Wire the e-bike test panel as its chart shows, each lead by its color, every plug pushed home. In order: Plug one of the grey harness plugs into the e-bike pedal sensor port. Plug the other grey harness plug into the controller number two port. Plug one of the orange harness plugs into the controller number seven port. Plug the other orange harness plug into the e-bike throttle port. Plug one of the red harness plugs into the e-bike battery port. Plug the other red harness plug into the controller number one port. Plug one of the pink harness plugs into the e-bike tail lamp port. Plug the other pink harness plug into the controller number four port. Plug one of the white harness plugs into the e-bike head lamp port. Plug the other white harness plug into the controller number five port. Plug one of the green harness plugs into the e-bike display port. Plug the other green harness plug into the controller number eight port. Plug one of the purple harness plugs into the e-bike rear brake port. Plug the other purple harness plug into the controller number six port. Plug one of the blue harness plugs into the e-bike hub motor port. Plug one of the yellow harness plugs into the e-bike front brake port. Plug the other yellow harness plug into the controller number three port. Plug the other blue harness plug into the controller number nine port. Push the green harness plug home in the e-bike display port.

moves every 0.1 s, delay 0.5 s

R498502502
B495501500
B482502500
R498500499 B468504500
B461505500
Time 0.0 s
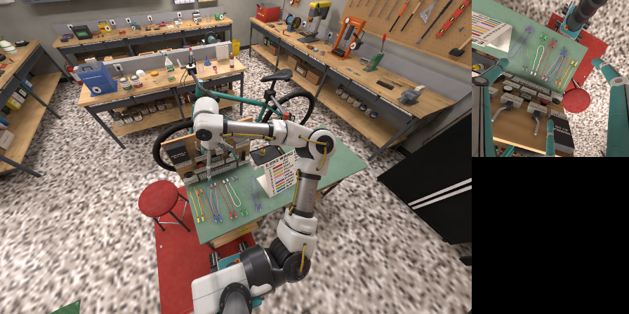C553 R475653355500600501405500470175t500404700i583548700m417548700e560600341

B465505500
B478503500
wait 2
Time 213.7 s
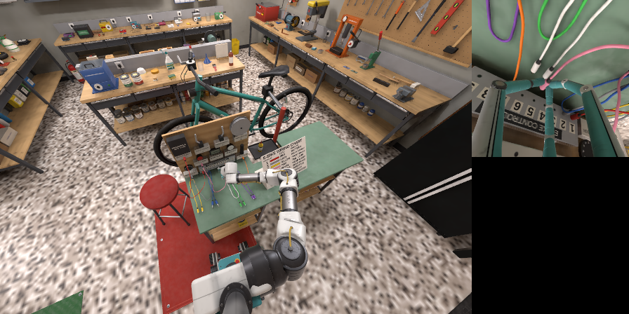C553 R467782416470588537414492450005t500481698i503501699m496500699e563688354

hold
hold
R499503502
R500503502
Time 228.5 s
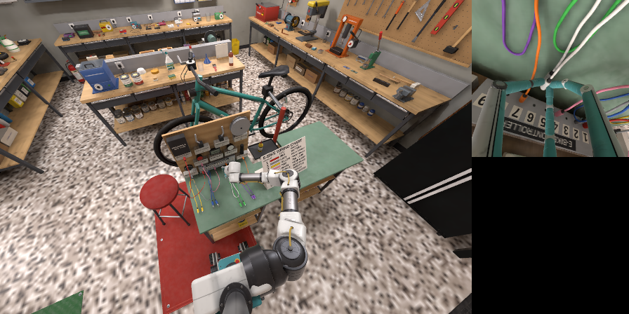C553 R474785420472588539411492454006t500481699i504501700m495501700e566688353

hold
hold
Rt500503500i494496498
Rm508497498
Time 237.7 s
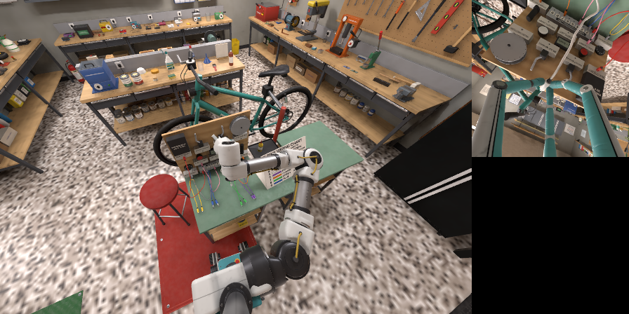C553 R475656391476563574405501469005t500481698i503502700m495501700e574645355

hold
hold
hold
hold
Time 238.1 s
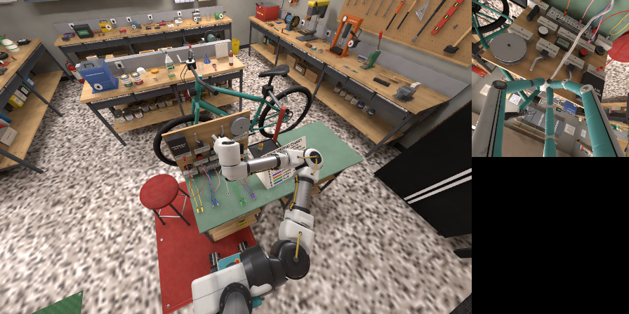C553 R475656391476563574405501469005t500481698i503502700m495501700e574645355

hold
hold
hold
hold
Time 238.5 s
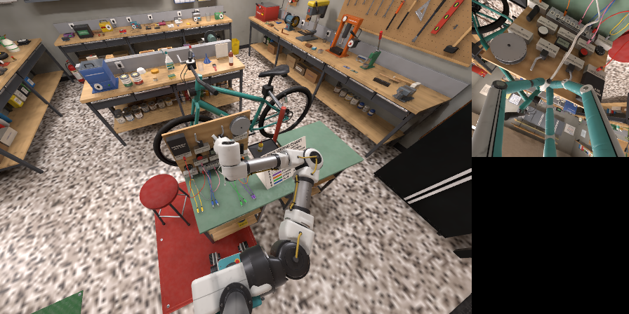C553 R475656391476563574405501469005t500481698i503502700m495501700e574645355

hold
hold
hold
hold
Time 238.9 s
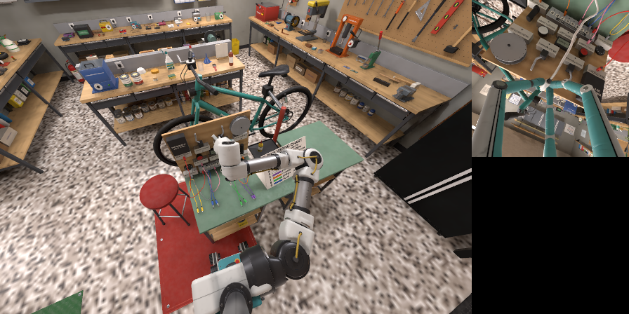C553 R475656391476563574405501469005t500481698i503502700m495501700e574645355

hold
hold
hold
hold
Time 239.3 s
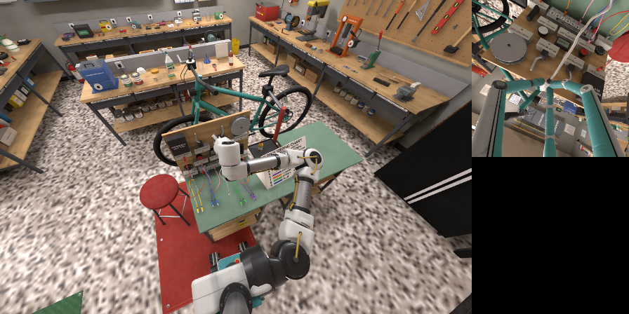C553 R475656391476563574405501469005t500481698i503502700m495501700e574645355

hold
hold
hold
hold
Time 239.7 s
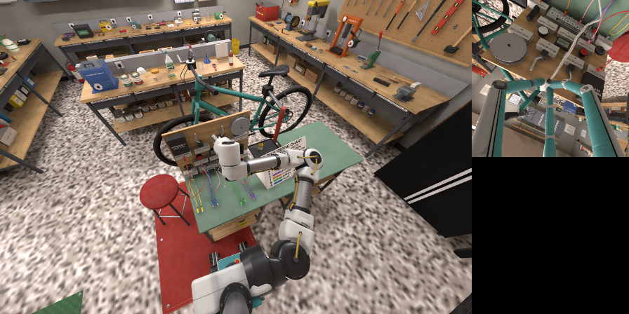C553 R475656391476563574405501469005t500481698i503502700m495501700e574645355

hold
hold
hold
hold
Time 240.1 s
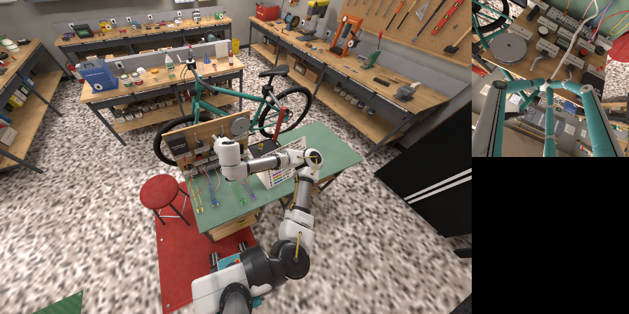C553 R475656391476563574405501469005t500481698i503502700m495501700e574645355

hold
R498501495498500500500
R497502489496500499500
R496502483494500498500
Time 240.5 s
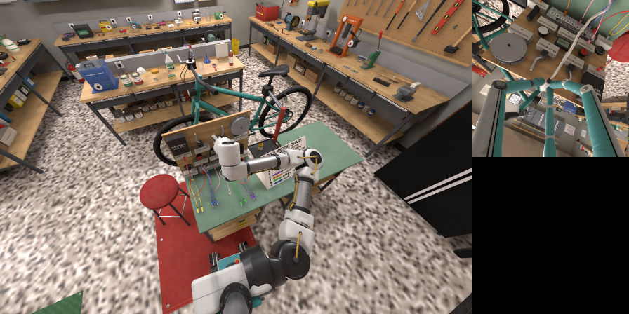C553 R475656391476563574405501469005t500481698i503502700m495501700e574645355

R496503480493500497500e503477496
R496503480493500498500e506469492
R497503479492500498500e508463489
R497504479492500498500e508464488
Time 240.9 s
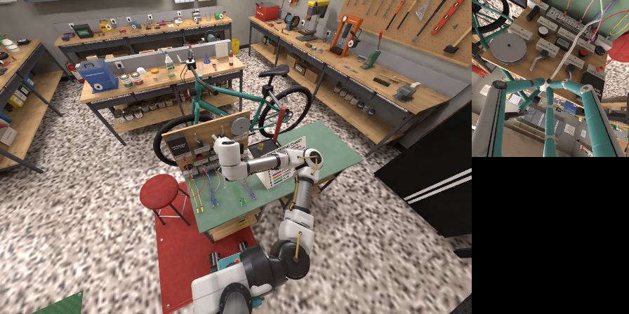C553 R475656390476563574405500469005t500481698i503502700m495501700e574644355

R496503479492500497500
R496503478492500497500
R496503478492500497500e503474491
R497503477492500498500e505471488
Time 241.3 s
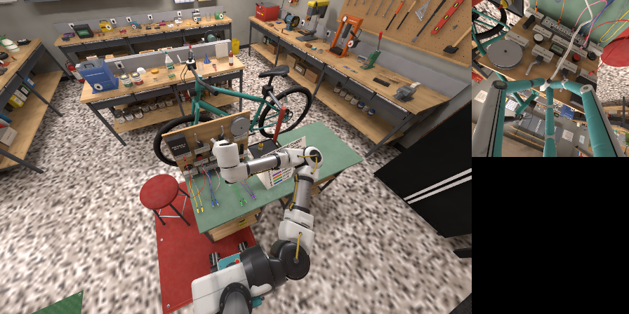C553 R474658383478569569405500469005t500481698i503502700m495501700e573638355

R497505478492500498500e505474489
R497511483492500498500e505484493
R497519493492500498500
R498529506493500498500
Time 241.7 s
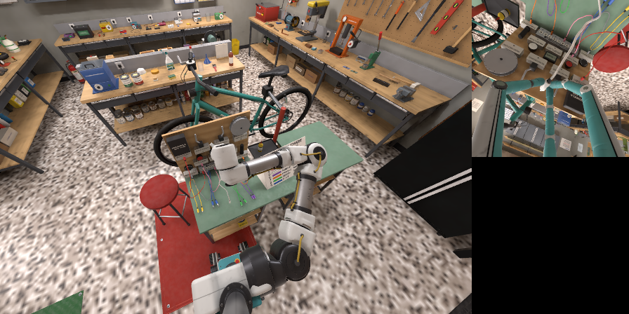C553 R474659375480575563405501469005t500481698i503502700m495501700e571631353

R500537517495500498500
R501541525496500499500
R501544529497499499500
R501545531497499499500
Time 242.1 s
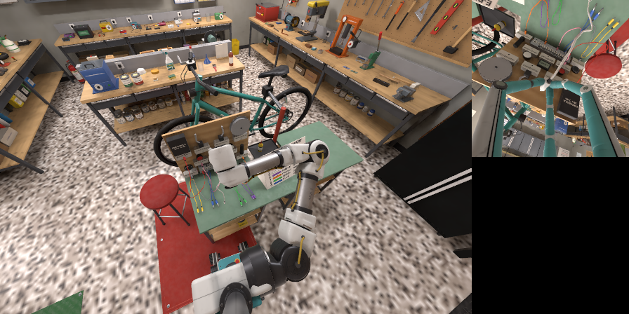C553 R474662367482581556405500469005t500481698i503502700m495501700e571627353

R501546534498498499500
R502550538498497499500
R503555543498495500500
R506559545497494499500
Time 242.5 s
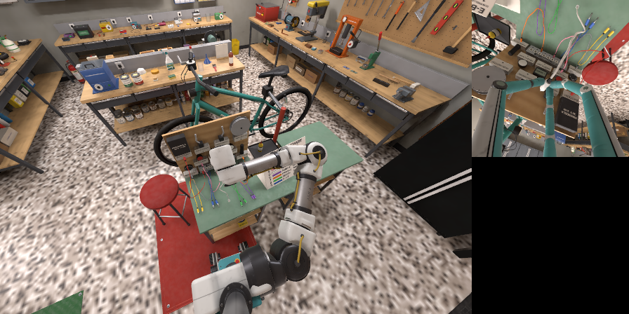C553 R475676373484585550405500469005t500481698i503502700m495501700e573635354

R510560546497494499500t500514496i480488490m522489490
R517560545498495500500t500516495i477487488m524488488
R525560543t500518494i475486486m526486486
R535558539501498500500
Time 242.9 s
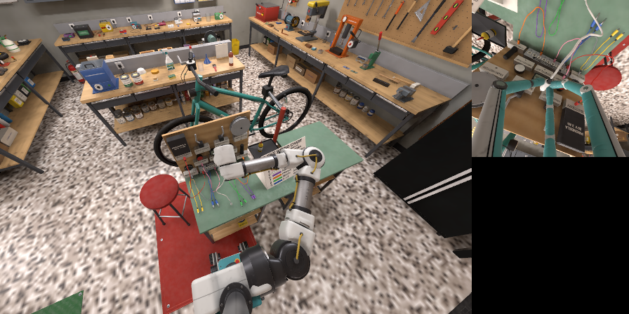C553 R476690383484586548406501467005t500481698i503502700m495501700e576646355

R543557536i475486487
R543557536502499500500t500514496i479488489m523488489
R537558537t500511497i482490491m519490491
R519558540502499501500e516517488
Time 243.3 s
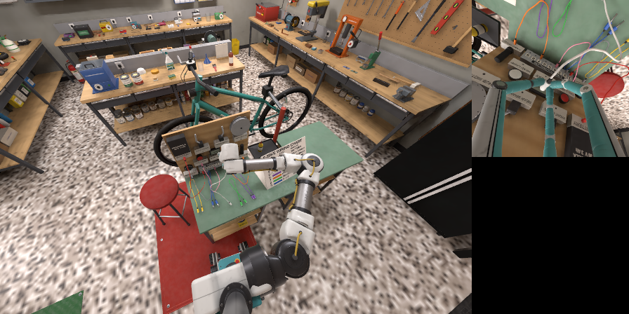C553 R480710398481588543408500461005t500481698i503502700m495501700e582658353

R500556543
R486547542t500514496i480488490m522489490
R481536539t500516495i477487488m524488488
R481525535t500518494i475486486m526486486
